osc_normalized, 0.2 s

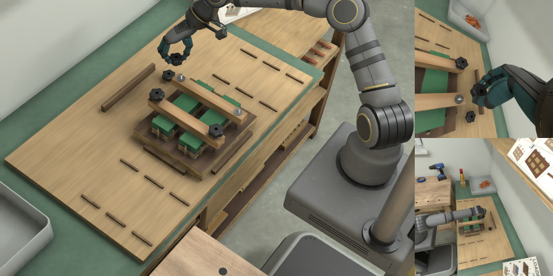R 609 59 193, 1 -1 -100, 65 76 0, 28, tips 13 19 104, 19 59 105, 4 59 105. Base. Camera -111 1003 1326, 34 -53 -78, -80 -60 6

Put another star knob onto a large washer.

[-0.044, -0.012, -0.029, 0.005, 0.004, 0.134, 0.68, 0.000, 0.000, 0.000, 0.000, 0.000, 0.000, 0.000, 0.000, 0.000, 0.000, 0.000, 0.000]
